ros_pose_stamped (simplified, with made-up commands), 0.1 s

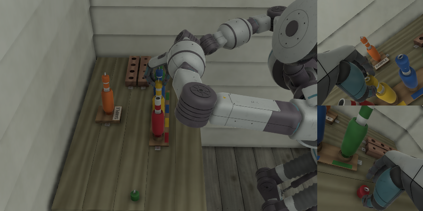R 566 -487 65, 0 -1 -100, 94 -33 0, 46, tips 22 25 153, 34 91 155, 9 91 154. L 687 -186 245, 2 -1 -100, -99 10 -2, 24, tips 21 -35 153, 34 -79 154, 9 -81 154. Base. Camera 626 1314 1240, 3 -80 -60, -100 -4 0
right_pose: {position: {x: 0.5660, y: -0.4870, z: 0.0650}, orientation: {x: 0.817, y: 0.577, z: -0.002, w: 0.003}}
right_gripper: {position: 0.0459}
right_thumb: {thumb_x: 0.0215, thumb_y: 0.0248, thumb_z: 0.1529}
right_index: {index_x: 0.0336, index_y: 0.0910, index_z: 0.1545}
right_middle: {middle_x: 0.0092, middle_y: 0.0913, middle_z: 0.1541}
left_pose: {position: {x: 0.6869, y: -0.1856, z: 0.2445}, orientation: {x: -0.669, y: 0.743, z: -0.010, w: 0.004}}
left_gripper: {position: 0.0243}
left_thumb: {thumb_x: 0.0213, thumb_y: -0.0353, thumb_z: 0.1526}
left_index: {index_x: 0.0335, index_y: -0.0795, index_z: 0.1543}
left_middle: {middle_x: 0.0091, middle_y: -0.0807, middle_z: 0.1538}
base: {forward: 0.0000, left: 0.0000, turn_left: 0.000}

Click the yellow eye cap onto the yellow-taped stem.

right_pose: {position: {x: 0.5659, y: -0.4870, z: 0.0651}, orientation: {x: 0.817, y: 0.577, z: -0.002, w: 0.003}}
right_gripper: {position: 0.0472}
right_thumb: {thumb_x: 0.0215, thumb_y: 0.0242, thumb_z: 0.1531}
right_index: {index_x: 0.0338, index_y: 0.0912, index_z: 0.1545}
right_middle: {middle_x: 0.0084, middle_y: 0.0920, middle_z: 0.1544}
left_pose: {position: {x: 0.6869, y: -0.1856, z: 0.2325}, orientation: {x: -0.669, y: 0.743, z: -0.010, w: 0.005}}
left_gripper: {position: 0.0094}
left_thumb: {thumb_x: 0.0242, thumb_y: -0.0587, thumb_z: 0.1449}
left_index: {index_x: 0.0316, index_y: -0.0669, index_z: 0.1502}
left_middle: {middle_x: 0.0087, middle_y: -0.0699, middle_z: 0.1501}
